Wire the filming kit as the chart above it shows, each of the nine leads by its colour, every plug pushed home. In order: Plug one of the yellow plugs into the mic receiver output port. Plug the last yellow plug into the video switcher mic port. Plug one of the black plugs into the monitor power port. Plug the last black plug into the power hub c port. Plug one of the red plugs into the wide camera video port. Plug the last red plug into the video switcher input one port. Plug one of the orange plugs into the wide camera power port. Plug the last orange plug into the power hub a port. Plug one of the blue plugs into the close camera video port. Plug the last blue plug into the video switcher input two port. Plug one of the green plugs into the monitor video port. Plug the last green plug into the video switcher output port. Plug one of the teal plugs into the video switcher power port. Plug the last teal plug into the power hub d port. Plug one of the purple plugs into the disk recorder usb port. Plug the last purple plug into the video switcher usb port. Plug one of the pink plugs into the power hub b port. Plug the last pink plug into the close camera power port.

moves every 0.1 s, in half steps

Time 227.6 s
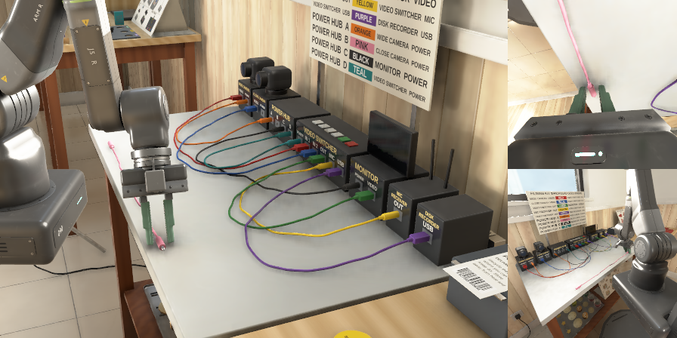C524 R456636476511589456597500523024e436494501

hold
hold
R498498501500502500476
hold
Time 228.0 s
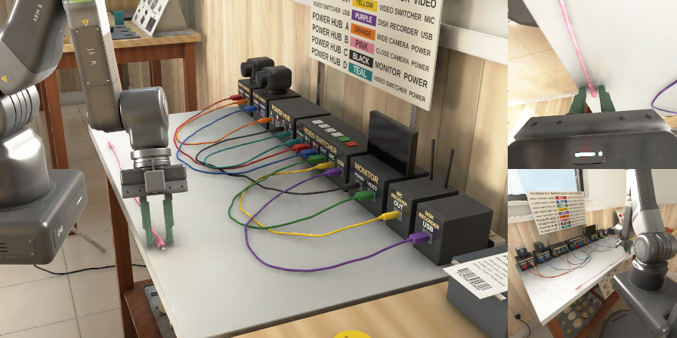C524 R456636476510589456597500522024e436494501

hold
hold
hold
hold
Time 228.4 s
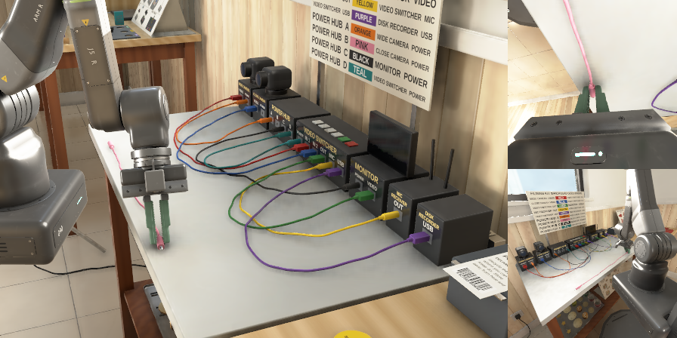C524 R456636476510589456597500522011e436494501

R501498502500498500500
R502486508500496500500
R505468518500492500500
R510446535500482500500
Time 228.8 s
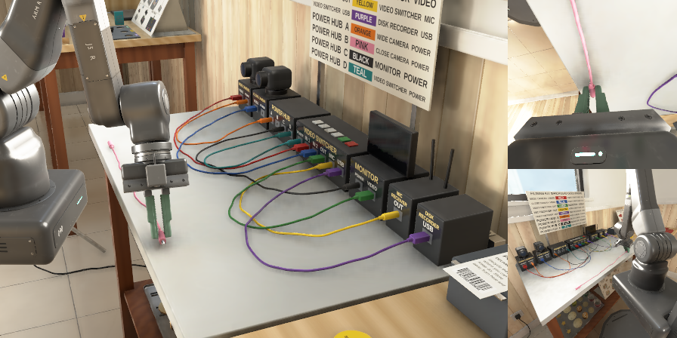C524 R457632478512589456597500526011e432491505

R518434554500474500500
R526448577500468500500
R531474595500464500500
R535490602500464500500
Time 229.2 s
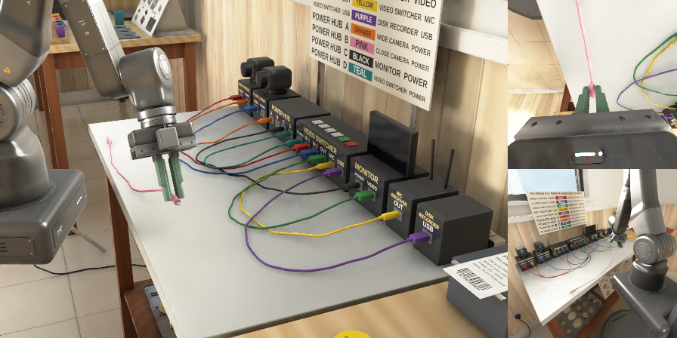C524 R462622494522589460588500548011e419484519

R536496603500464500500
R536498603500462500500
R536498603502462499500
R534498604503464501500
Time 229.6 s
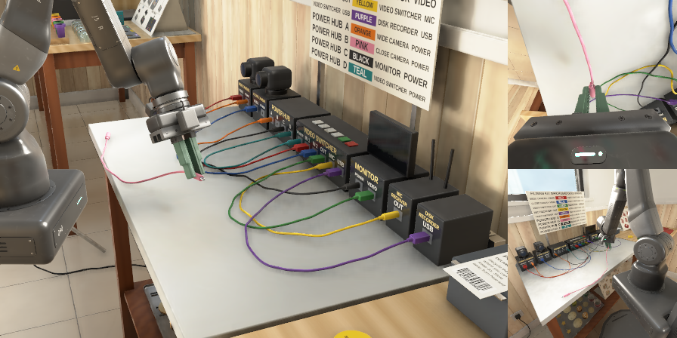C524 R470621517532589467571500570011e418485529

R534500604503464501500
R536500603502462499500
R536498603500462500500
R534498604500464500500
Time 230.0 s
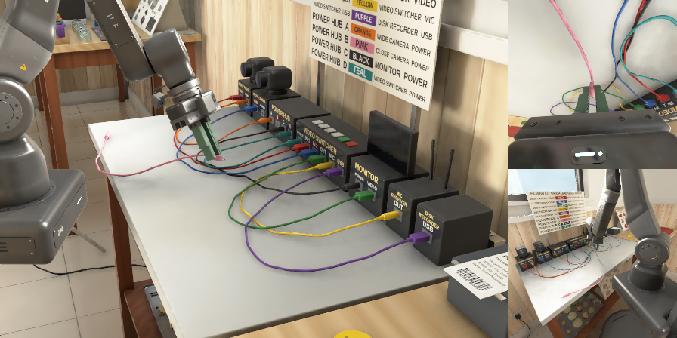C524 R477621540539589478549501587011e418487539

R534498604502464499500
R533496603502462499500
R533496603502462499500
R533496603500464500500
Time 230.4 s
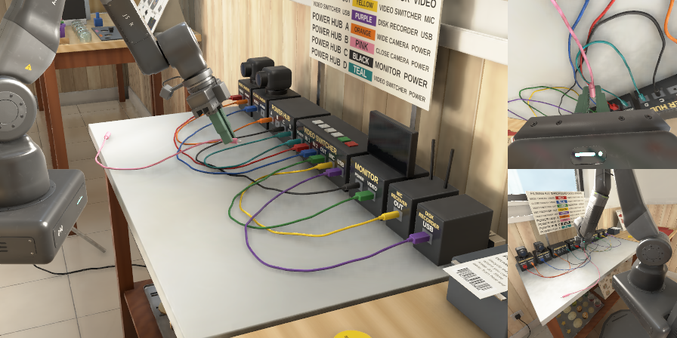C524 R485620564544589490522500598011e419490548

R533498603500464500500
R533496603502462499500
R532496601502462499500
R533500598500464500500
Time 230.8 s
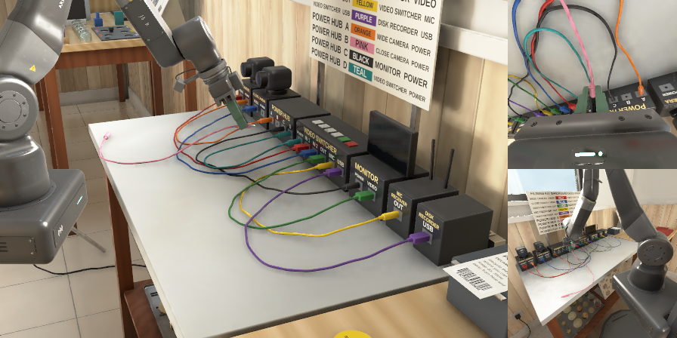C524 R492620587545589503494500600011e421494557

R535504588500466500500
R535516565502468499500
R534524541502472499500
R528526521500480500500
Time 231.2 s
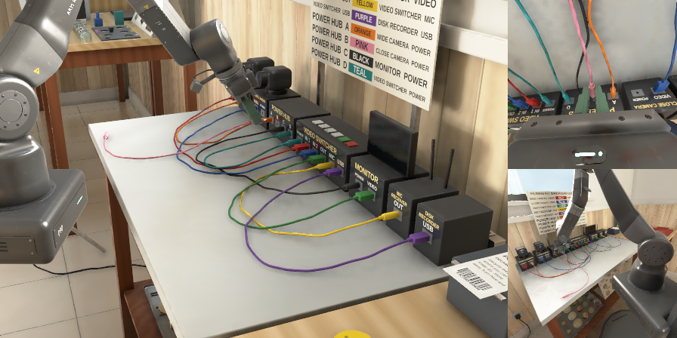C524 R500624603543589514470500595011e426500564

R521520509500486500500
R511510503
hold
hold
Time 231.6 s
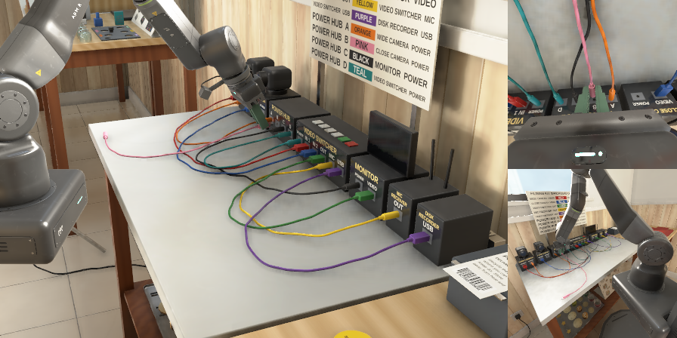C524 R503627604542589516464500593011e429503565

hold
R498498496500498500500
hold
R503498501
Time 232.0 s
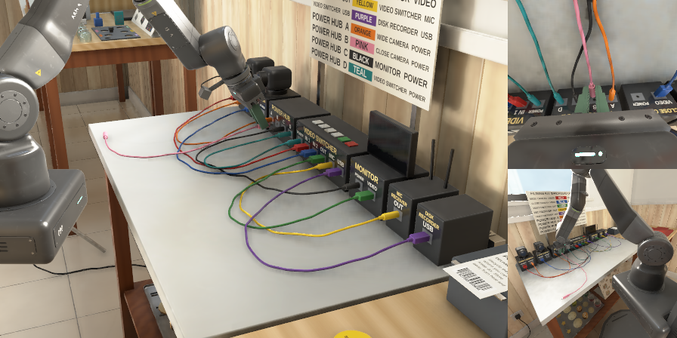C524 R503627604542589517463500593011e429503565

R509500504
R515500506
R516500505
R515498506
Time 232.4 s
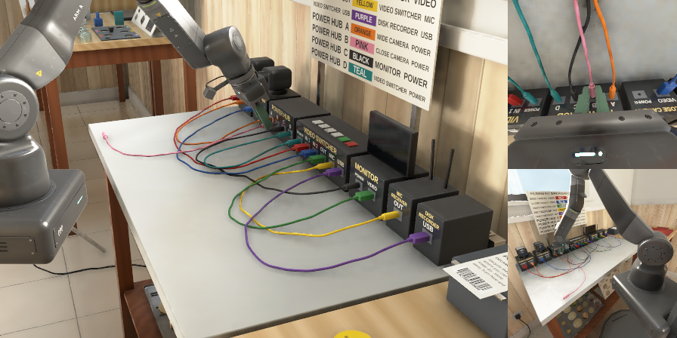C524 R506627605542589516463500593011e431505566

R515498506
R519498506
R522498506
R522498506
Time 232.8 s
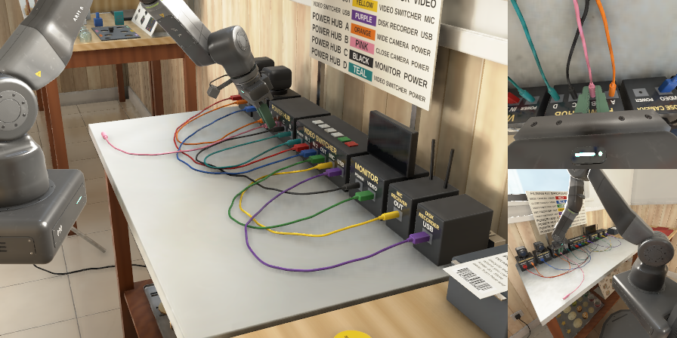C524 R508627606541590516463500593011e432506567

R514498504
R511498503
R502498499
R499498498503498496500
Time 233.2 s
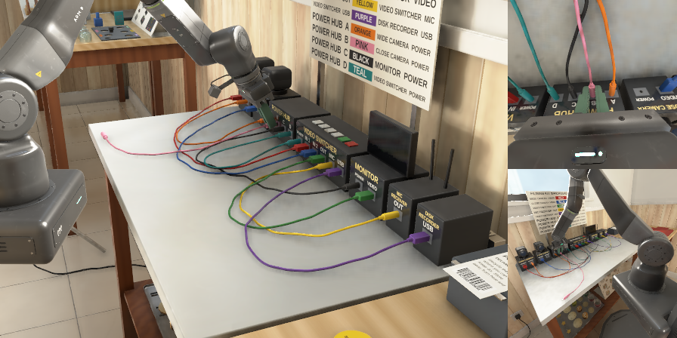C524 R508627606541590516464500593011e432506567

hold
R499498498
hold
hold
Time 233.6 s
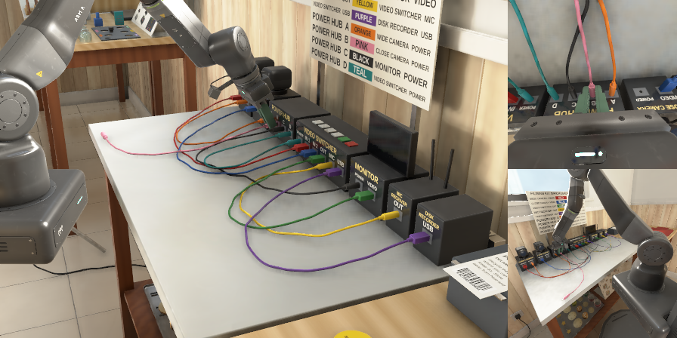C524 R508627606542589517463500593011e432506567

R499498498500500500510
hold
hold
hold
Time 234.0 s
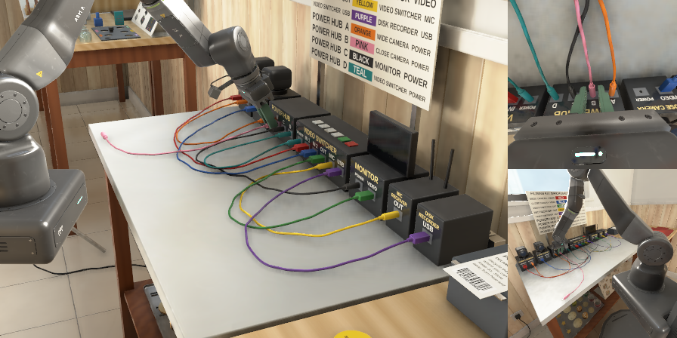C524 R508627606542589517463500593021e432506567

R494490497
R488476495
R472462490500496500500
R452454487500490500500
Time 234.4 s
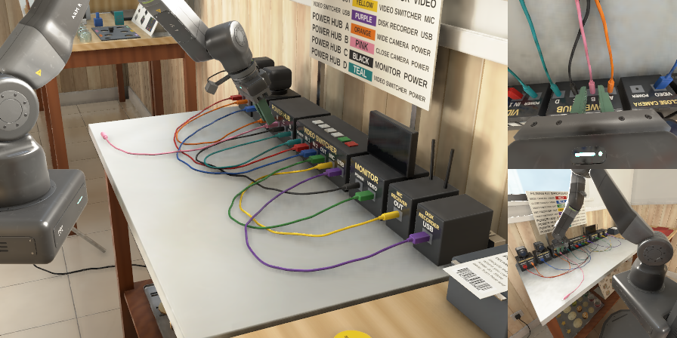C524 R505623606542589517462500592021e428502564

R434462484500480500500
R419482485500470500500
R413496486500464500500
R410500485500462500500
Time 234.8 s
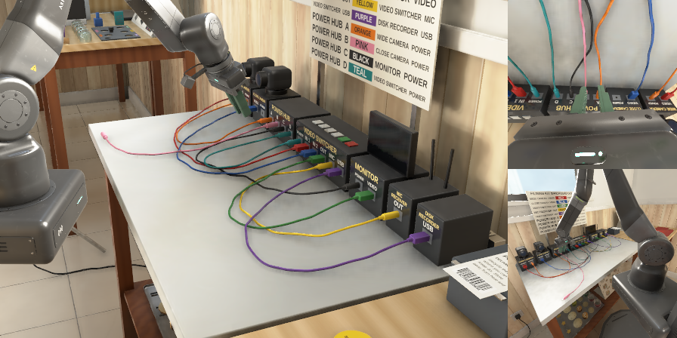C524 R489618603537589526443500582021e418493558

R409500484500462500500
R407500485500462500500
R408500486501464502500
R408500486501464502500
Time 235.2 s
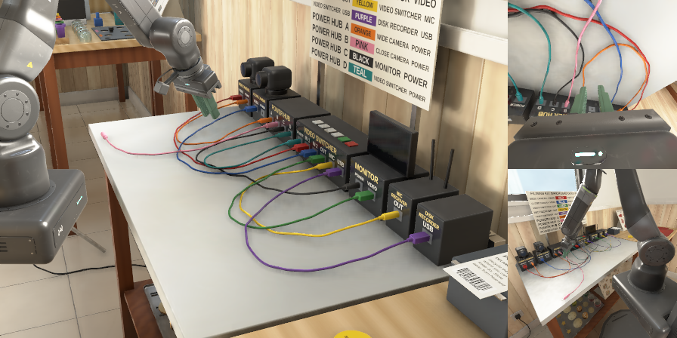C524 R469618599529589535422500563021e409488553

R408500486500462500500
R408500486498462501500
R408500486499462503500
R410500485501460502500
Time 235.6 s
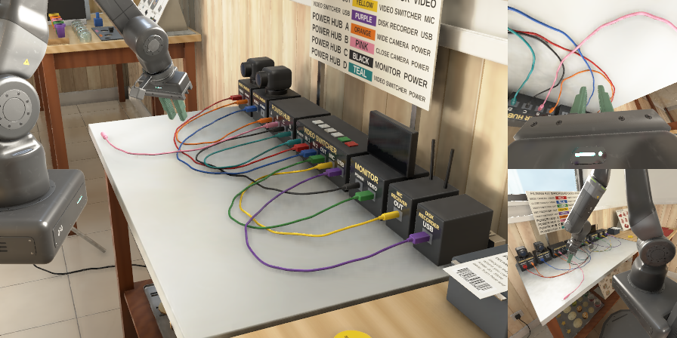C524 R449619596518589542408501539021e402484547

R410498485501460502500
R407500485499462503500
R407500485499462503500
R410500485501462502500
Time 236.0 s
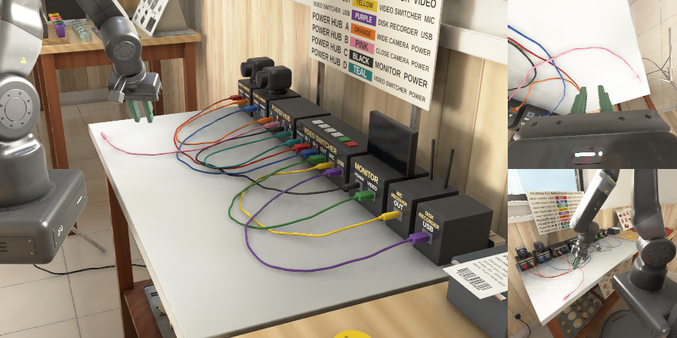C524 R429619593505589545401501510021e395481542

R417500486501462502500
R430504488501462502500
R447508490499462503500
R469510494499464503500
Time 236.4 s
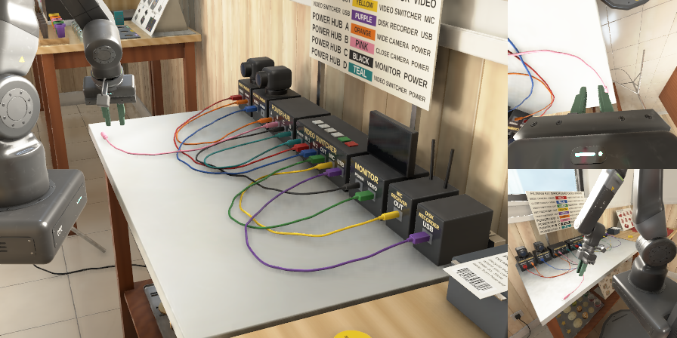C524 R413620590492589545402500482021e392480540

R485510497500470500500
R495508498500478500500
R497504499501486502500
hold
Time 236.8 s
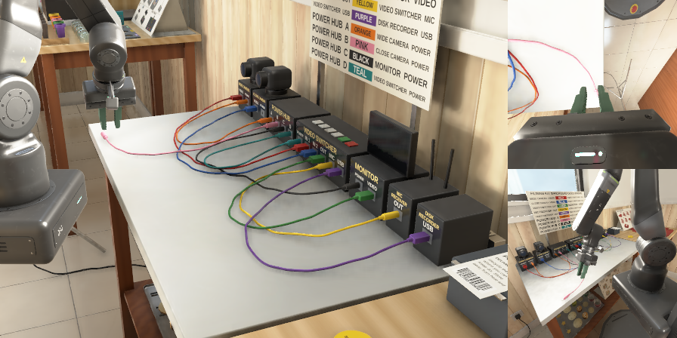C524 R411622590484589543407500464021e395481543

R501500497500500500500
hold
hold
hold
R494494510
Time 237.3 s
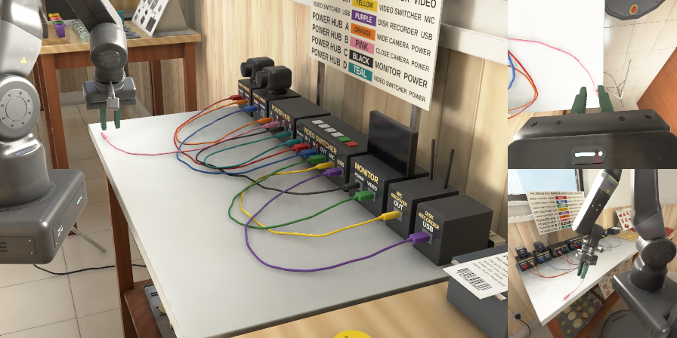C524 R411622590484589543407500464021e396481543

R488488525500498500500
R478486548500494500500
R472492565500492500500
R471512564500492500500
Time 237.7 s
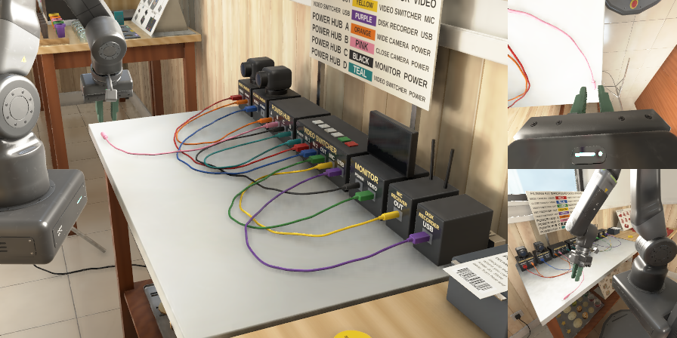C524 R407620600482589542408500461021e392482546

R476532552
R484534534500498500500
R492526518
R497514506503498501500
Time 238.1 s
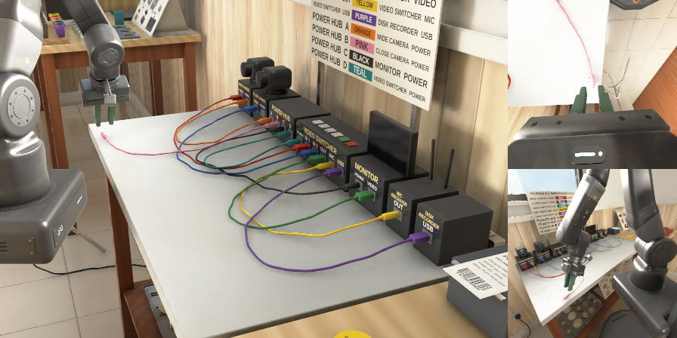C524 R403626608481589541409500459021e393486557

hold
R501498497500500500500
hold
hold
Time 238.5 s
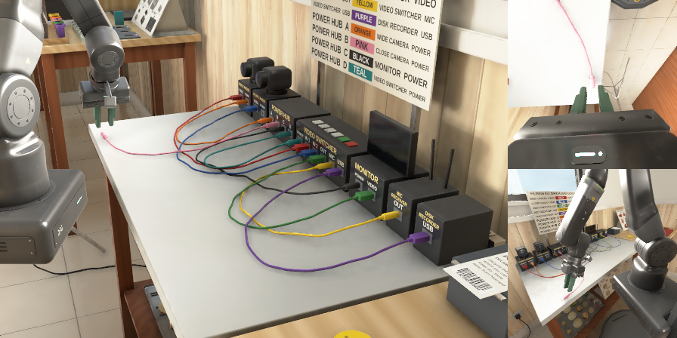C524 R403627608481589541409500458021e394486558

hold
hold
R501500497
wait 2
R497508504
R496520509
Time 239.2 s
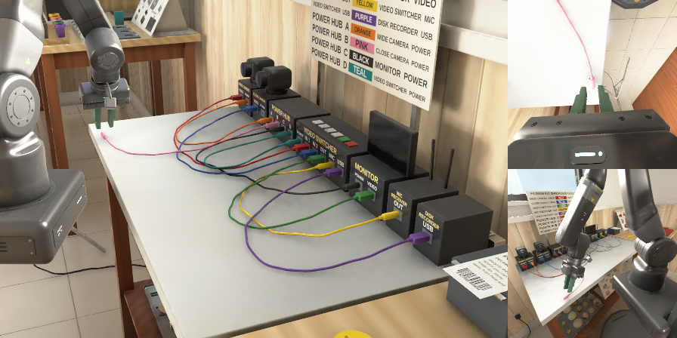C524 R403628609481589541409500458021e394487559

R495528512
R494530510
R497526506
R498520501
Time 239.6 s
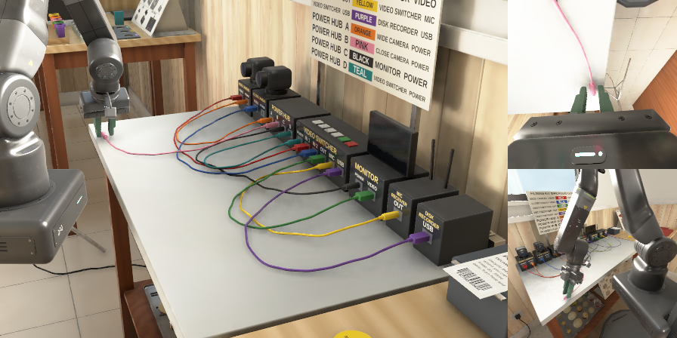C524 R402635611481589541409500458021e397491567

R499510498
hold
hold
R499498498500500500479
hold
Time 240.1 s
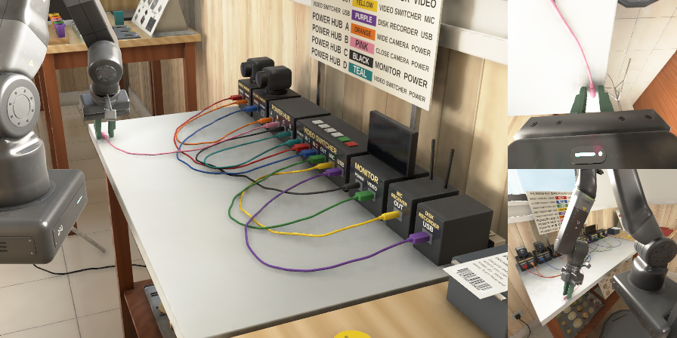C524 R402635611481589541409500458019e397492568

hold
hold
R502498499
R507484501500504500500
R514466501500510500500
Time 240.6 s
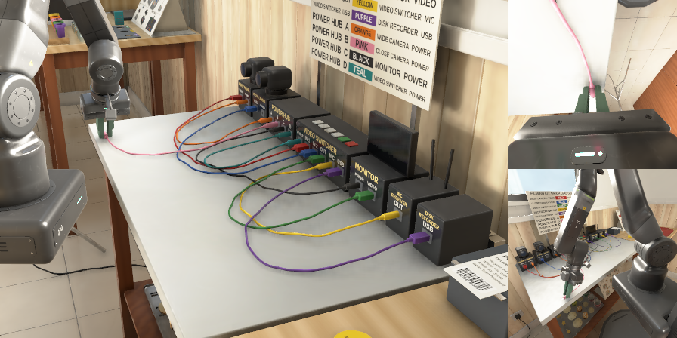C524 R402634612481589541409500459011e397491567

R529446503500520500500
R547434506500528500500
R562450509502534499500
R572476511502536499500
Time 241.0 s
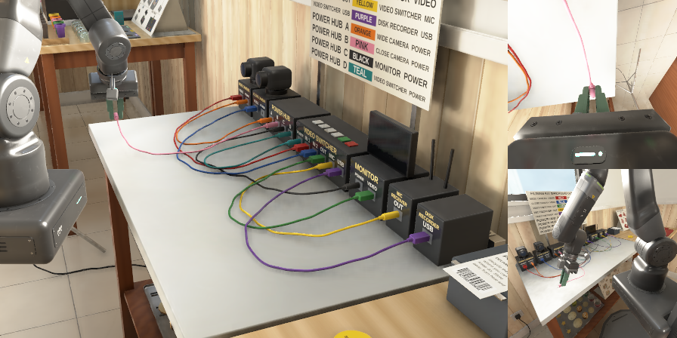C524 R412622613490589544402500478011e393485555

R577492512500538500500
R579496511500538500500
R578498510499538498500
R576498511499538498500
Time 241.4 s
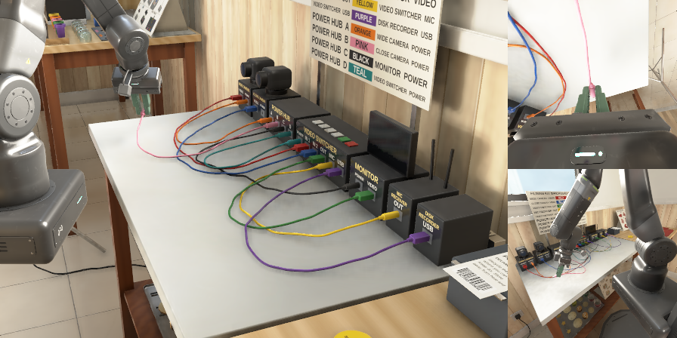C524 R429621616502589545400499506011e397486557

R576498511502538499500
R578498510502538499500
R577498508499538498500
R576498511499538498500
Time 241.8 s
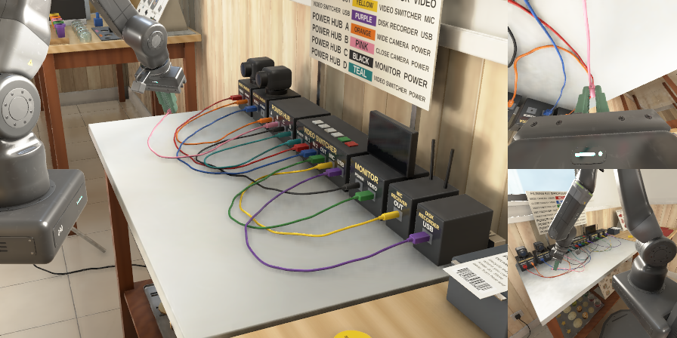C524 R446621619515589542406499535011e402489560

R576498511502538499500
R577498508502540499500
R577498508499540498500
R576498509499538498500
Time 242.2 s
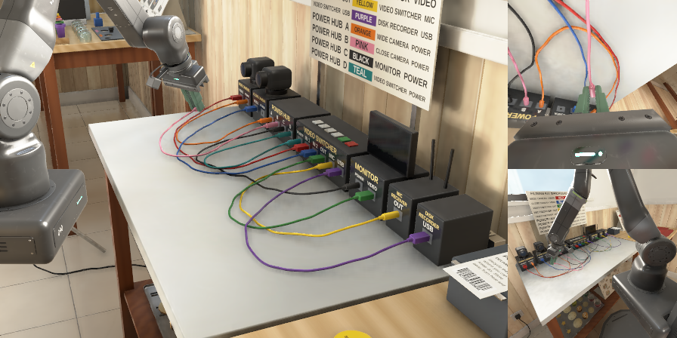C524 R463621621527589536421500561011e408493565

R578498510502538499500
R577498508502538499500
R576500509499538498500
R574504510499536498500
